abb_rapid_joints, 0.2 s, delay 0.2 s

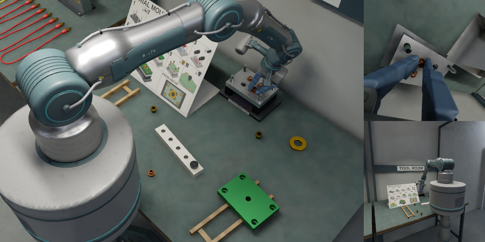R joints 12 81 54 20 55 -40, 702 -67 92, -8 31 -95, -25 91 32, 14. Torso joints 438. Base. Camera -175 -593 1156, 43 44 -79, 71 -70 0
MoveAbsJ [11.7,81.2,53.6,20.5,54.9,-40.3], vmax, fine, tool0;
g_MoveTo 13.7;
Set_torso [438.3];
Set_base [0.0,0.0,0.0];

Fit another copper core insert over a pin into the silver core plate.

MoveAbsJ [11.7,81.7,53.5,20.4,54.2,-40.4], vmax, fine, tool0;
g_MoveTo 0.0;
Set_base [-0.1,-0.1,0.0];
